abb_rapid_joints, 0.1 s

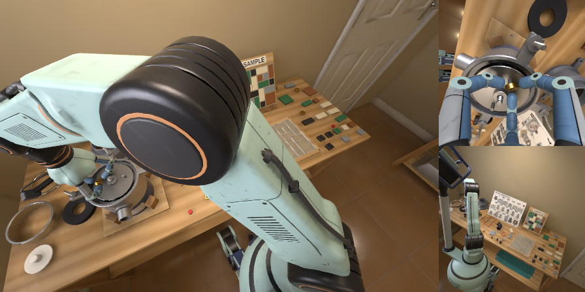R joints -50 28 80 -9 65 54, 357 422 167, 0 0 -100, 100 -2 0, 26, tips 0 -21 133, 18 10 132, -18 10 132. Torso joints 180. Base. Camera 42 180 637, 50 -23 -83, -42 -91 0
MoveAbsJ [-49.9,28.0,79.7,-9.1,65.2,54.0], vmax, fine, tool0;
g_MoveTo 25.6;
Set_thumb [0.0,-21.2,132.5];
Set_index [17.9,10.4,132.5];
Set_middle [-17.8,10.2,132.4];
Set_torso [180.0];
Set_base [0.0,0.0,0.0];

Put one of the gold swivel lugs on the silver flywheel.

MoveAbsJ [-50.0,27.5,78.9,-9.0,66.5,54.0], vmax, fine, tool0;
g_MoveTo 26.2;
Set_thumb [0.0,-20.9,132.0];
Set_index [18.1,10.7,132.4];
Set_middle [-17.7,9.8,132.3];
